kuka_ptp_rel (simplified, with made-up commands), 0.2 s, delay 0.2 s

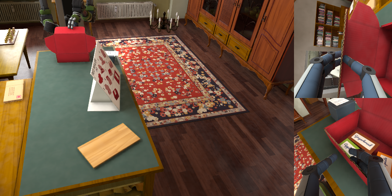R joints -4 10 97 63 -99 45, 582 -28 68, 50 58 -64, 73 -68 -4, 29, tips 0 -23 145, 12 22 147, -12 24 147. L joints -21 21 110 4 -93 2, 688 -49 252, 89 -39 -22, -23 3 -97, 0, tips 0 7 145, 12 -9 145, -12 -8 146. Torso joints 566. Base. Camera 2459 -90 942, -74 29 -61, 32 95 6

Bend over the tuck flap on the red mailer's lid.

R: PTP_REL {A1 0.18, A2 0.03, A3 -0.02, A4 0.47, A5 -1.07, A6 -0.10}
R: GRIP(26.9)
R: SET_middle({middle_x 0.0, middle_y -1.0, middle_z -0.9})
L: PTP_REL {A1 -0.14, A2 -0.58, A3 -2.18, A4 -1.20, A5 5.22, A6 0.32}
L: GRIP(0.2)
